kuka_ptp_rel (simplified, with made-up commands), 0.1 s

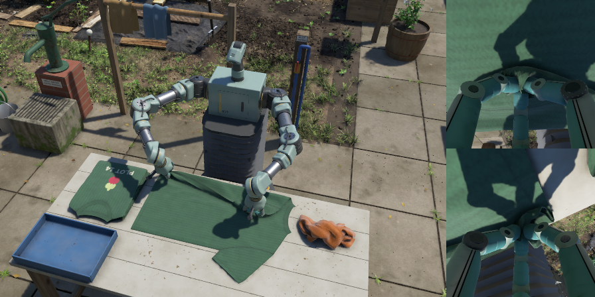R joints 99 35 -112 81 -101 115 -27, 473 -239 29, -44 0 -90, -78 -50 38, 3, tips 0 -8 146, 9 6 146, -7 5 146. L joints 96 24 -108 54 -107 112 -72, 594 237 26, -22 -1 -97, 45 -89 -10, 2, tips 0 11 142, 8 -4 142, -7 -3 141. Torso joints 248. Base. Camera 1781 409 1523, -71 -19 -68, -27 96 1

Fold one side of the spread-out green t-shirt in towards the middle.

R: PTP_REL {A1 0.01, A2 -0.07, A3 0.00, A4 -0.07, A5 0.02, A6 0.04, A7 -0.03}
R: GRIP(41.9)
L: PTP_REL {A1 -0.05, A2 -0.20, A3 -0.04, A4 -0.41, A5 0.02, A6 0.06, A7 -0.23}
L: GRIP(23.5)
